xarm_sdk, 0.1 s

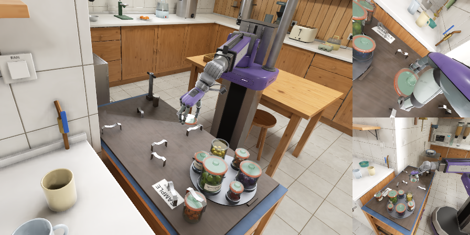R 661 92 152, 0 -1 -100, 98 -22 0, 67, tips 15 5 122, 24 88 123, 6 87 123, -8 29 64, -17 31 56. Base. Camera 1367 521 674, -69 -49 -54, -63 77 11
arm.set_servo_cartesian([661.3, 92.2, 152.4, 179.9, 0.3, 77.5])
arm.set_gripper_position(616)
arm.move_thumb(14.9, 4.9, 122.3)
arm.move_index(24.2, 87.6, 123.0)
arm.move_middle(6.2, 87.2, 122.6)
arm.move_ring(-7.9, 28.6, 64.4)
arm.move_little(-16.8, 31.4, 56.2)
base.move(0.0, 0.0, 0.0)

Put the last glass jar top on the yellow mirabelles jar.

arm.set_servo_cartesian([661.7, 149.2, 161.5, 179.8, -0.1, 86.5])
arm.set_gripper_position(479)
arm.move_thumb(15.5, 18.5, 122.0)
arm.move_index(22.7, 79.8, 123.1)
arm.move_middle(6.1, 79.4, 121.7)
arm.move_ring(-8.1, 28.7, 62.9)
arm.move_little(-16.3, 31.4, 56.9)
